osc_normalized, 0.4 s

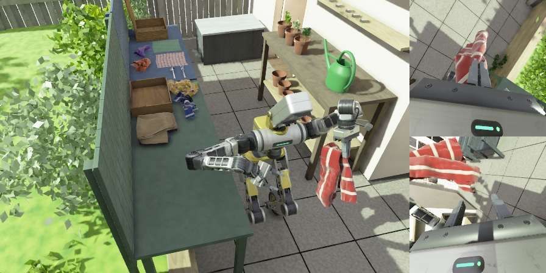R 394 -163 1044, 30 83 -47, 48 -56 -68, 60. L 454 96 1209, 42 0 -91, 31 -94 14, 3. Base. Camera 1169 -679 2112, -73 16 -66, 24 97 -3

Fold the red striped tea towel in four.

[-0.003, -0.004, -0.001, 0.000, -0.001, -0.014, -0.09, 0.000, 0.000, 0.000, 0.000, 0.000, 0.000, 0.91, 0.000, 0.000, -0.305]
